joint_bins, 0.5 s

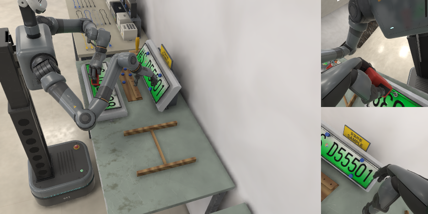R joints 26 56 -11 126 50 -90 44, 561 -250 267, 1 9 -100, 100 1 1, 80, tips 17 -2 124, 28 95 125, 6 95 125, -17 95 121. L joints 64 38 -51 128 102 -77 -26, 322 -81 242, -2 0 -100, 56 83 -1, 34, tips 25 -20 123, 26 -73 125, 6 -68 124, -14 -43 57. Torso joints 720. Base. Camera 128 -1348 1209, 33 65 -69, 92 -37 9

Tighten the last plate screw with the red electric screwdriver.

128 128 128 128 128 128 128 212 128 128 128 128 128 128 128 128 128 128 128 128 125 136 128 139 115 138 150 51 129 128 128 129 127 128 128 129 128 128 128 128 128 128 128 128
